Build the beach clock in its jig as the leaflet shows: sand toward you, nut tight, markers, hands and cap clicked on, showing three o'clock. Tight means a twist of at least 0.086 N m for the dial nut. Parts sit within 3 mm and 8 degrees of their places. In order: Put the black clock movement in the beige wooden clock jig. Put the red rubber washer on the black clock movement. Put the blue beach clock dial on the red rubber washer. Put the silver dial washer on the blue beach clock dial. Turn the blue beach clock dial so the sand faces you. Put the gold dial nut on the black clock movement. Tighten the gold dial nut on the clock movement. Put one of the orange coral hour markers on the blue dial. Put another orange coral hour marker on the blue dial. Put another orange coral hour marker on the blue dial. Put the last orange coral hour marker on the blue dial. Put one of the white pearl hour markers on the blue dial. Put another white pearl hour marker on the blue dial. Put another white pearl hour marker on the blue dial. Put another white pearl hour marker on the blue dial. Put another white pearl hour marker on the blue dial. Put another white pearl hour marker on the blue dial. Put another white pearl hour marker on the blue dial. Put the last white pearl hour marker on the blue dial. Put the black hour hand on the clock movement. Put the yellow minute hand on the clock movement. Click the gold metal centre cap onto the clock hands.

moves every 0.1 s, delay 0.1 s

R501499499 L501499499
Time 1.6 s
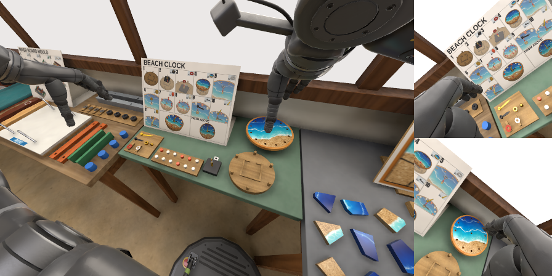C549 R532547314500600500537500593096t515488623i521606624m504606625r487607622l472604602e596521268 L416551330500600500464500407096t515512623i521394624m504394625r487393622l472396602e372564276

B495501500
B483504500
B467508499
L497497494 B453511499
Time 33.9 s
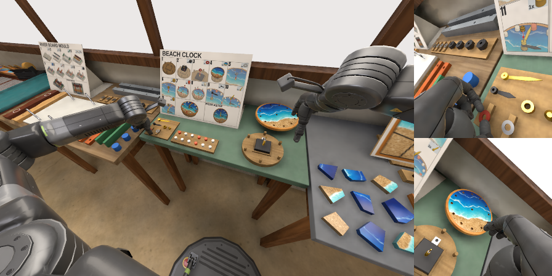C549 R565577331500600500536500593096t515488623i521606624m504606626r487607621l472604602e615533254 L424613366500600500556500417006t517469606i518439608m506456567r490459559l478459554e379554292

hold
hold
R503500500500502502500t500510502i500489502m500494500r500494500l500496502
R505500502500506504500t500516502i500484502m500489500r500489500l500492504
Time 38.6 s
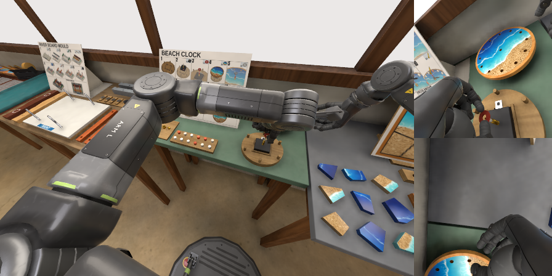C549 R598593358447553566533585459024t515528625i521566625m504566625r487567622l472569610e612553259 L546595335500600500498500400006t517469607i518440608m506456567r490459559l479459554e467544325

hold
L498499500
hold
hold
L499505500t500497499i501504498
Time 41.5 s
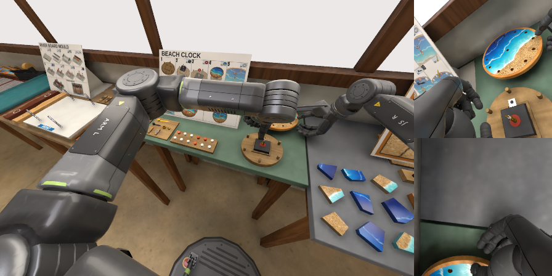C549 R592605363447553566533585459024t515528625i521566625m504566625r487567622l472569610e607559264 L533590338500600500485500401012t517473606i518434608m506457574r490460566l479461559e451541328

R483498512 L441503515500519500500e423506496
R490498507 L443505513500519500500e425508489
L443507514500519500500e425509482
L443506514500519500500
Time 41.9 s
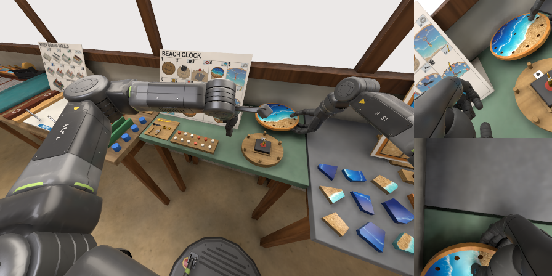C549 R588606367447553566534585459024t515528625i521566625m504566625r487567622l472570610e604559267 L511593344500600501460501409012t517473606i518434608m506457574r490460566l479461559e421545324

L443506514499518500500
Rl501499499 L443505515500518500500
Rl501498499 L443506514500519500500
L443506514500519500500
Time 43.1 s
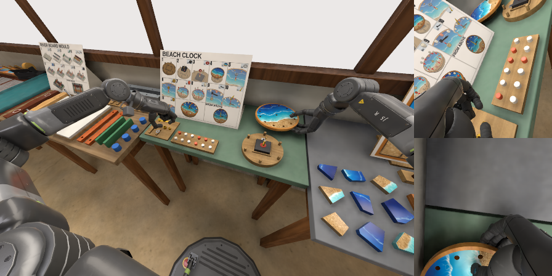C549 R588606367447553566534585459024t515528625i521566625m504566625r487567622l473569609e604559267 L443601363501600500407500462012t517473606i518434608m506457574r490460566l479461559e378551291

Rl500499500 L469513507500511501500
L484509503500506501500
L495503501
hold
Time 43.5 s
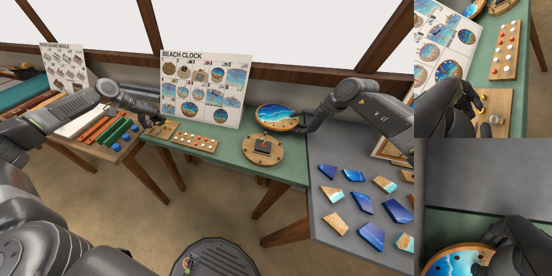C549 R588606367447553566534585459024t515528625i521566625m504566625r487567622l473569610e604559267 L435605365500600500404500472012t517473606i518434608m506457574r490460566l479461559e378552291

Rt500504500i500499501m500497500r500497500
Rt500506500i500497501m500495500r500495500
Ri500496500m500495500r500495500
Ri500493500m500494500r500495500
Rt500500499i500493500m500494500r500495500
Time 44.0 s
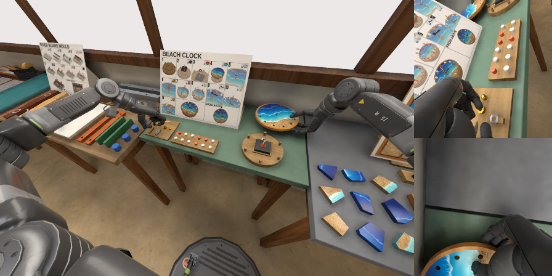C549 R588606367447553566534585459016t515531625i521563626m504561626r487562622l473569610e604559267 L435605365500600500404500472012t517473606i518434608m506457574r490460566l479461559e379552291

Ri500494500m500494500r500499500
Rt501510498i500497499m500499499r500499499
Rt502524492i500492496m500498497r500497499l500499500
Rt504535486i499486494m500495496r501496499l500498499
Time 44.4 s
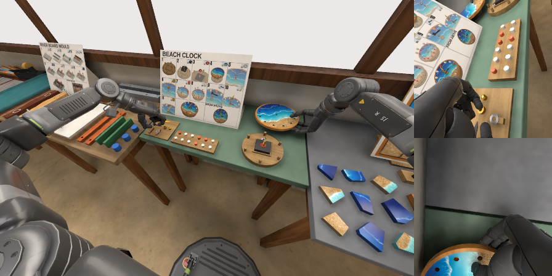C549 R588606367447553566534585459013t515531625i521559626m504558626r487561622l473568610e604559267 L435605365500600500404500472012t517473606i518434608m506457574r490460566l479461559e379552291

Rt504534484i499483493m501492496r501495498
Rt504533485m501491496r501494498l500498500
Rt504532485
Rr500495498
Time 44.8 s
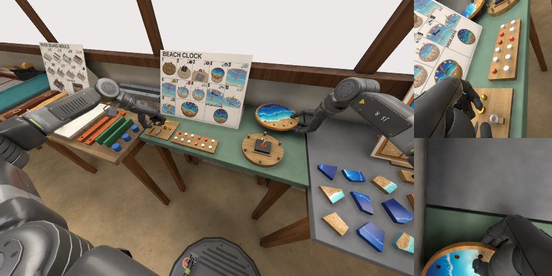C549 R588606367447552566533585460009t515534624i522558625m504558625r488560622l473567609e605559267 L435605365500600500404500472012t517473606i518434608m506457574r490460566l479461559e379552291

Rl500498500
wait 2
Rl501497499
hold
L502498498
Rl500499500 L503498498
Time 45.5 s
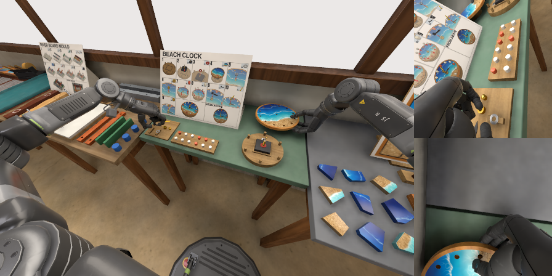C549 R588606367447552566533585460009t516534624i522558625m504558625r487559621l473566609e605559267 L435605365500600500404500472012t517473606i518434608m506457574r490460566l479461559e379552291

hold
hold
hold
L501508498
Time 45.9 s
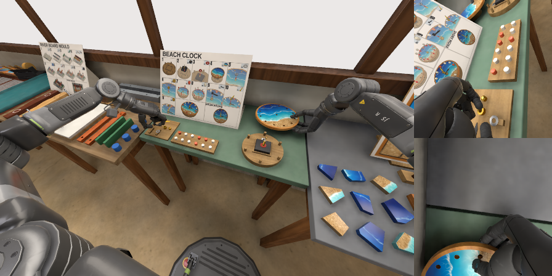C549 R588606367447552566533585460009t516534624i522558625m504558625r487559621l473566609e605559267 L435605365500600500404500472012t517473606i518434608m506457574r490460566l479461559e379552291

L501517498
L500521498
L500516499
L501509499
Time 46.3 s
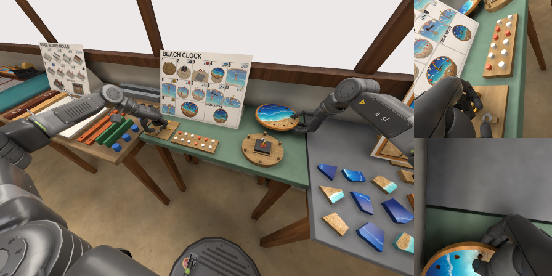C549 R588606367447552566533585460009t516534624i522558625m504558625r487559621l473566609e605559267 L435612364500600500404500472012t517473606i518434608m506457574r490460566l479461559e379553291

L501502499
hold
Lt500498500i500503500
Lt500495500i500505500
hold
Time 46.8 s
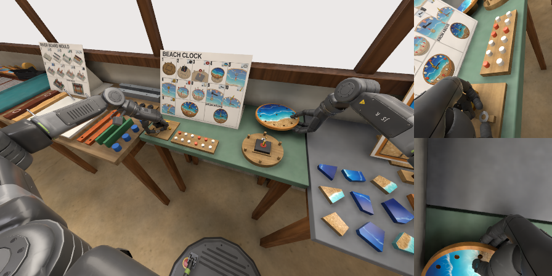C549 R588606367447552566533585460009t516534624i522558625m504558625r487559621l473566609e605559267 L435613364500600500404500472009t517471606i518436608m506457574r490460566l479461559e379553292

Li501505500
Lt500498500i501505500
Lt500498500i501505500
Lt500501499i500501499
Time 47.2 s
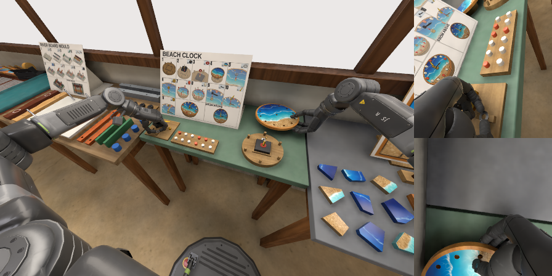C549 R588606367447552566533585460009t516534624i522558625m504558625r487559621l473566609e605559267 L436613364500600500404500472004t517468607i518441609m506457574r490460566l479461559e379553292

Lt500499498i500502498m500500497r500500497l500500498
hold
Lt500497500i500504499m500500497l500500497
Lm500500497r500500497
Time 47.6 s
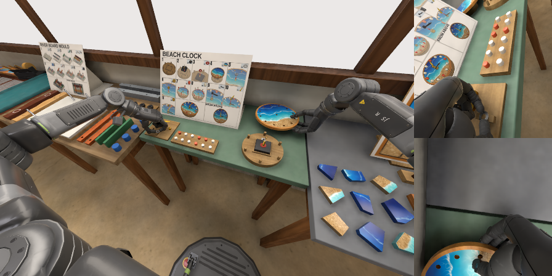C549 R588606367447552566533585460009t516534624i522558625m504558625r487559621l473566609e605559267 L436613364500600500404500472004t517468606i518440608m506457571r490460563l479461557e379553292

Ll500500498
Lm500499498r499499498l500499498
Rt503532486m500493497r501495498l501498500
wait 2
R501500498502500503500 L500498499i501504498m500500499
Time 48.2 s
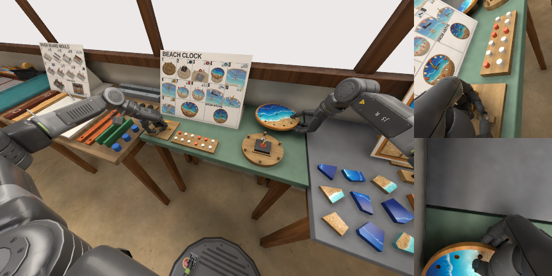C549 R588606367447552566533585460009t515534624i522558625m504558625r488559621l473566609e605559267 L435613364500600500404500472004t517468607i518441609m506456569r490459561l478460555e379553292

R501499498506500506500 L500496499t501497498r500499499
R501499497511500509500 L500492499m500500498l500500499
R501497497513500511500 L502488499t500498498
R501496497514500512500 L506481497
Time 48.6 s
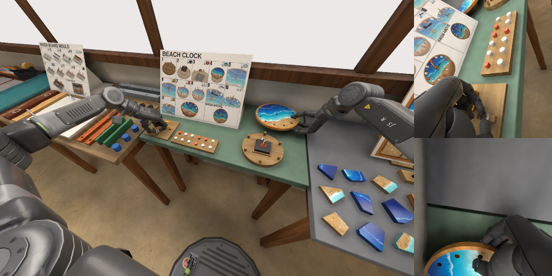C549 R588605367442540571525592469008t516536624i522558625m504558625r488559621l474565609e610564261 L435611364500600500404500472004t518468607i518441609m506456567r490459560l478459554e379553291

R501495498515500512500t502529486i498484493m500492496l499499500 L514475495
R501496498515500512500 L529474491
R501495498515500512500 L544479487
R501486499515500513500 L553481486
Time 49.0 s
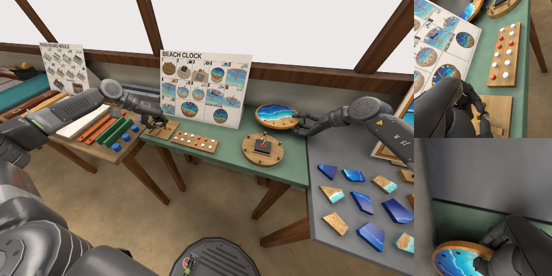C549 R588603367438516577510599488006t515536624i520557625m503557624r488558621l473564609e614572253 L443603362500600500404500472004t518468607i518441609m506456567r490459560l478459554e380552293

R500476498516500513500t503529486m501493498l500498500 L554481485
R497468493514499511500 L554481485
R491467485512497509500 L553481485r500500499e519495522
R482477472508494506500 L553482484e522494524
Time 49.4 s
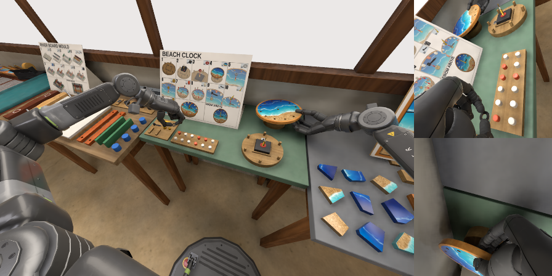C549 R587594366437491577494600507006t515537624i520557624m504558625r488558621l473562609e616576247 L464596357500600500404500472004t518468607i518441609m506456567r490459560l478459554e385551300

R475489461504492503500m501492496l500499500 L553481484e523494524
R471498455500490502500 L553483485e529495527
R470497454500490501500 L554481485
R470498454500489501500 L553481485
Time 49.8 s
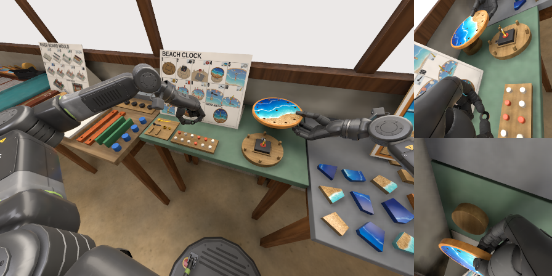C549 R577589350429485569489599510006t515537624i520557624m504558625r488558621l473561609e622578235 L485589351500600500404500472004t518468607i518441609m506456567r490459559l478460554e396548311

R471499456501490500500l500499500 L551482485
R475502462500491500500 L547483487
R480504470500493501500 L540486488e532490517
R489503483 L525491493
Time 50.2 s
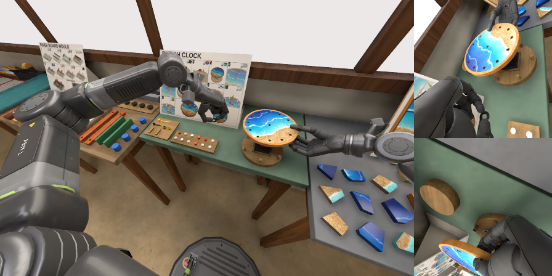C549 R566590334421485560488599509006t515537624i520557624m505558624r488558621l473560609e625579226 L505582346500600500404500472004t518468607i518441609m506456567r490459559l478460554e409545319

R495500493t502528487l500499500
hold
L498499499
hold
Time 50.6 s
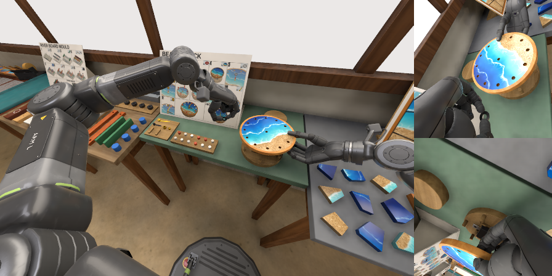C549 R564590331420485558487599509006t515537624i520557624m505558624r488558621l473559609e625579225 L510581345500600500404500472004t518468607i518441609m506456567r490459559l478460554e411544320

R500502499501500501500
R501508497502500503500
R502513497502500503500
R501513498m500492497l500499500
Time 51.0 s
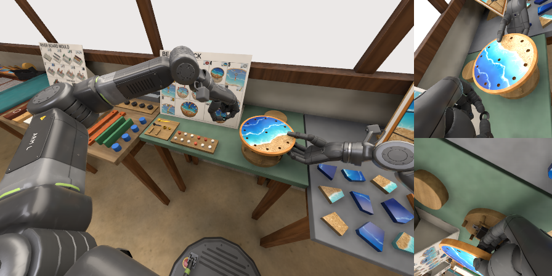C549 R565593331420482558486598510006t515537624i520557624m505558624r488558621l473559609e624581223 L510581345500600500404500472004t518468607i518441609m506456567r490459559l478460554e411544320

R500512499501500501500
R499512499
R499509499
R500503499
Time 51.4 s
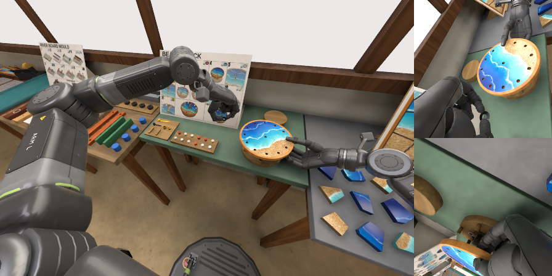C549 R565598331421481558485598511006t515537624i520557624m504558625r488558621l473558609e623584223 L510581345500600500404500472004t518468607i518441609m506456567r490459559l478460554e411544320

hold
hold
hold
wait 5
R501502500
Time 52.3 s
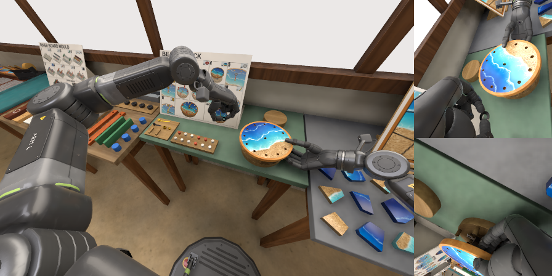C549 R565599330421481558485598511006t515537624i520557624m504558625r488558621l473558609e623584222 L510581345500600500404500472004t518468607i518441609m506456567r490459559l478460554e411544320

R502505500500500500500
R501504499
hold
hold
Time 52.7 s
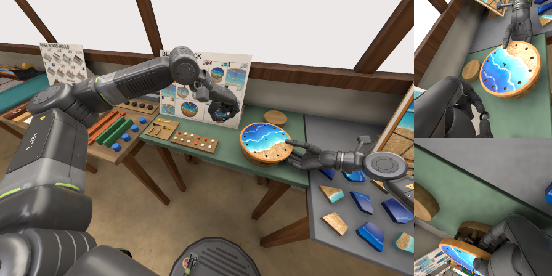C549 R566601331420482558485598511006t515537624i520557624m504558625r488558621l473558609e623584222 L510581345500600500404500472004t518468607i518441609m506456567r490459559l478460554e411544320

hold
R499499499497500496500
R499500499494500492500
R500500499491500488500
R500501500489500486500
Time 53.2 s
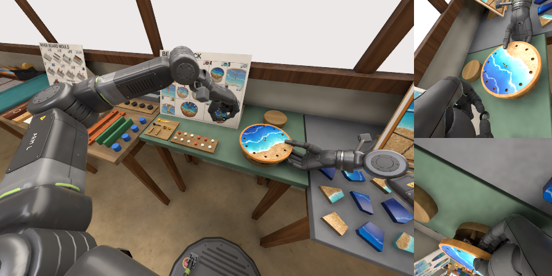C549 R565601330419491559493600505006t515537624i520557624m504558625r488558621l473558609e624580225 L510581345500600500404500472004t518468607i518441609m506456567r490459559l478460554e411544320

R500500500488500484500
R499500499488499483500
R499499499488500483500t501526488m500490495l500498500
R499499500487500483500t501524489i501482492r500495498
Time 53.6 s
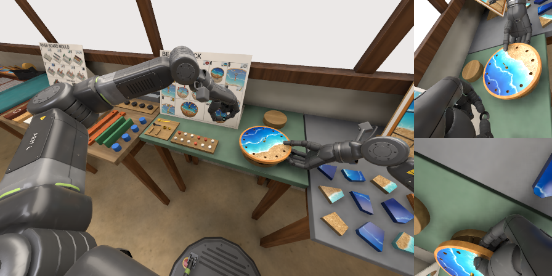C549 R566603331420518558515598490005t515539623i519559625m504559626r488559621l473559609e625573232 L510581345500600500404500472004t518468607i518441609m506456567r490459559l478460554e411544320

R498500500487500484500e495480527
R498500500487500484500l501495499
R498500500489500486500t501526488i498484493m501491495l501494498
R498501500491500488500t501521492i498489496m501494497r500496499l501496499
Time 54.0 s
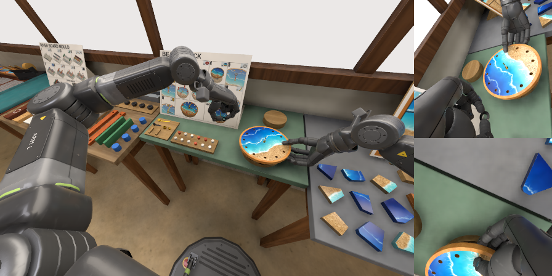C549 R566603331427543554535590475007t515536623i523558625m503558625r487559621l472561610e623566241 L510581345500600500404500472004t518468607i518441609m506456567r490459559l478460554e411544320

R498503499493499492500t500508498i499496499m500498499r500499500l500498499
Rt501500500i501500500m500501500r500501500l500499500
Rt500499500i501501500m500501500l500499500
Rt501500500i500502500m500502500r500502499l501500500
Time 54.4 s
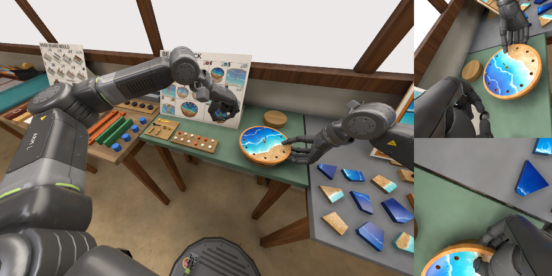C549 R566604331431552551543585470011t515533624i523560626m503559626r487560622l472565611e622564244 L510581345500600500404500472004t518468607i518441609m506456567r490459559l478460554e411545320

Rt500500499i500502500m500503500r500502499l501501499
R499499499499500500500t500498500i500504500m500505500r500505500l501503499
Rt500497500i499503500r501505500l501503499
Rt500496501r500503500l500503499
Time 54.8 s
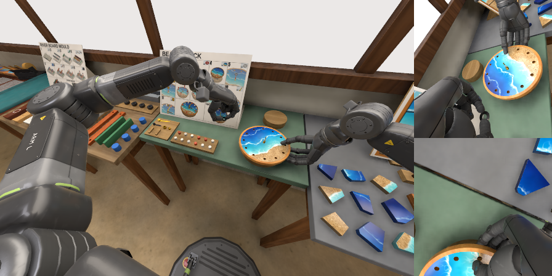C549 R566604331431553550543585469017t515531623i523563626m503563626r487564621l473568610e621564245 L510581345500600500404500472004t518468607i518441609m506456567r490459559l478460554e411544320

Ri498501500l500501499
R502498498t500499501r500499500l499499499 L501498499
R513499493l500498500 L509494497500498500500
R524498488500499500500l500498500 L521491494500497500500
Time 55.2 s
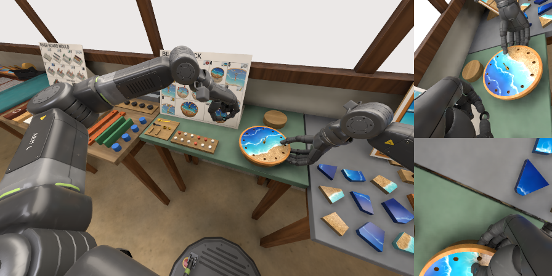C549 R567604330431553550543585469021t515528625i521564626m503565626r487565621l473569609e622564243 L511580345500600500404500471004t518468607i518441609m506456567r490459559l478460554e413544320

R528497486500494499500m501500500l500498500 L536499490500494500500
R523496487499489498500 L546510487500492500500
R515495491499488498500 L551518486500491500500e545499513
R507495494499489498500 L551518486501491500500e548499511
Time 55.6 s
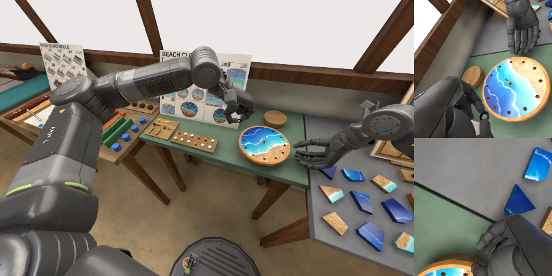C549 R576603325427555541548584473021t515529625i521564626m504565626r488565621l473567609e625563238 L527583341500600499407499462004t518468607i518441609m506456567r490459559l478460554e426543326

R503496497499493499500 L550518486501491500500e550500508
R500498498 L547519486501492499500
L535521490500494499500
L519523494
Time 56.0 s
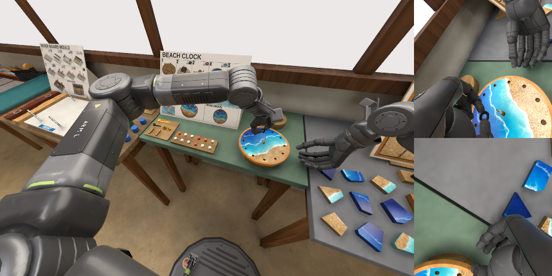C549 R577603324425556536550583476021t515529625i521564626m504565626r488565621l473567609e624562239 L546592336500600500412499453004t518468607i518441609m506456567r490459559l478460554e445545328

L506514498
L501505499501499499500
hold
hold
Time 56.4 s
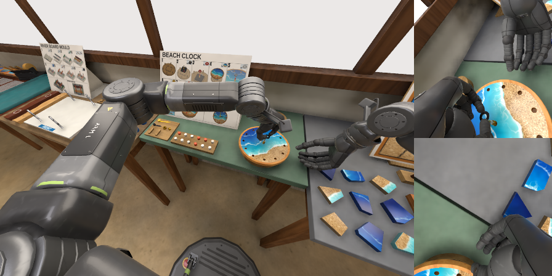C549 R577603324425556536550583476021t515529625i521564626m504565626r488565621l473567609e625562239 L548596336500600500413500451004t518468607i518441609m506456567r490459559l478460554e447547328

hold
hold
L498499500
L497500500
L497500500
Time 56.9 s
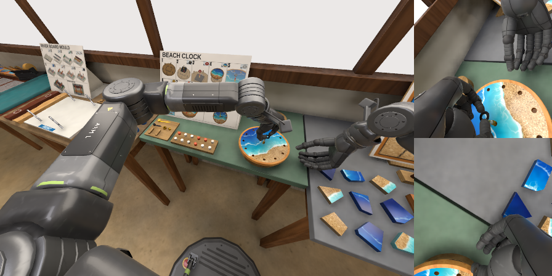C549 R577603324425556536550583476021t515529625i521564626m504565626r488565621l473567609e624562239 L547596336500600500413500451004t518468607i518441609m506456567r490459559l478460554e446547328

hold
hold
R492501502
R484504505
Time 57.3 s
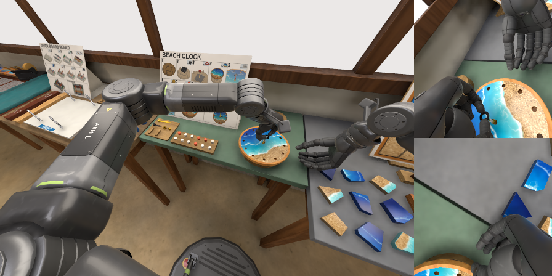C549 R576603325425556536550583476021t515529625i521564626m504565626r488565621l473567609e624562239 L547596336500600500413500451004t518468607i518441609m506456567r490459559l478460554e446547328

R480504507
R481501507
R483499506
R485499504
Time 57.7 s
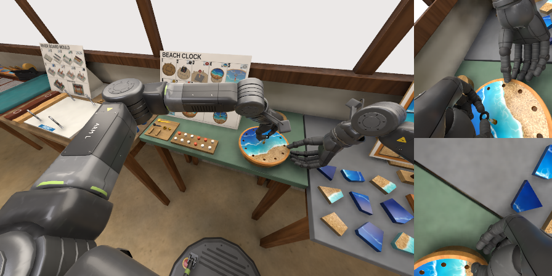C549 R569605327425556536550583476021t515529625i521564626m504565626r488565621l473567609e622564244 L547596336500600500413500451004t518468607i518441609m506456567r490459559l478460554e446547328

R490499503
hold
hold
Rt500504500i500496500m500496500r500498500l500497500
Rt500506500i500494500m500494500r500496500l500495500
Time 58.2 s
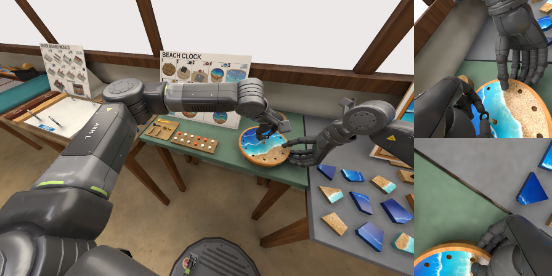C549 R567605328425556536550583476021t515529625i521564626m504565626r488565621l473567609e621564245 L547596336500600500413500451004t518468607i518441609m506456567r490459559l478460554e446547328

Rt500506500i500494500m500494500r500496500
Rt500501499i500493499m500494499r500496500l500495500
Rt501509497i500495498m500498498r500499500l500493500
Rt502522492i499490496m500495497r500498499
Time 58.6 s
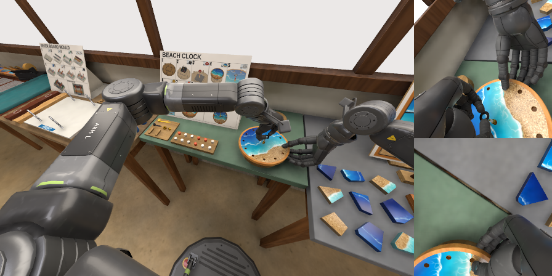C549 R567605328425556536550583476014t515530625i521559626m504559626r488561622l473561609e621564245 L547596336500600500413500451004t518468607i518441609m506456567r490459559l478460554e446547328

Rt504534486i499486494m500493497r500497499
Rt504535484i499483493m500491496r500496499
Rt504533485i499482493r501495498
Rt504532485i499482492m501490495r501494498
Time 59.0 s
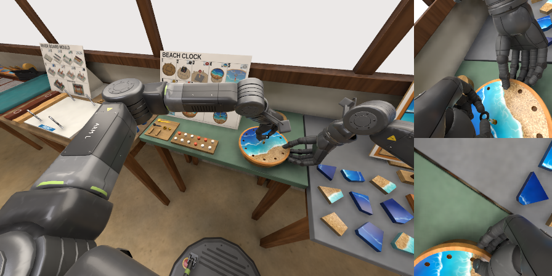C549 R567605328425555536550583476009t515535624i522559625m504560625r488562622l473556609e621564245 L547596336500600500413500451004t518468607i518441609m506456567r490459559l478460554e446547328

hold
Rr500495498
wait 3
R498499495500505499500
R496499491500510499500
R494499488499513499500
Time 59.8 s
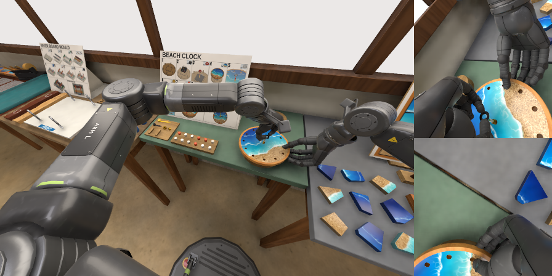C549 R567605327427555541548583473009t515535624i522559625m505559625r487562621l473556609e622564243 L547596336500600500413500451004t518468607i518441609m506456567r490459559l478460554e446547328

R493499489499514499500 L499498499
R492499489499515499500
R492499489500515500500
R491499489500514500500
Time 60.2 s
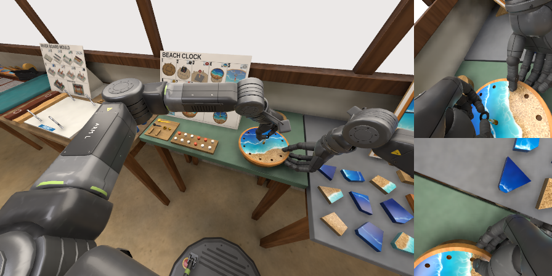C549 R564605323437555555542583464009t515535624i522559625m505560625r487562621l473556609e623564241 L547596336500600500413500451004t518468607i518441609m506456567r490459559l478460554e446547328

R491499490499514500500
R491499491499514499500
R490499491499515499500
R490499491499515500500
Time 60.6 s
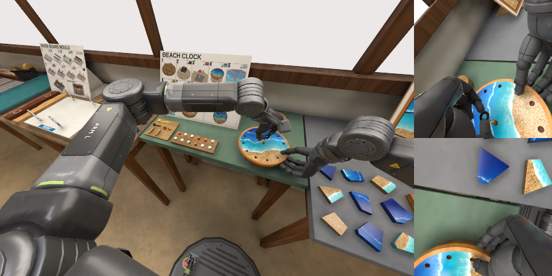C549 R562605320449555566534583456009t515535624i522559625m505560625r487562621l473556609e623565240 L547596336500600500413500451004t518468607i518441609m506456567r490459559l478460554e446547328

R490499492499514500500
R490499493499513500500t505531486r501494498
R491499494499512499500
R494499496
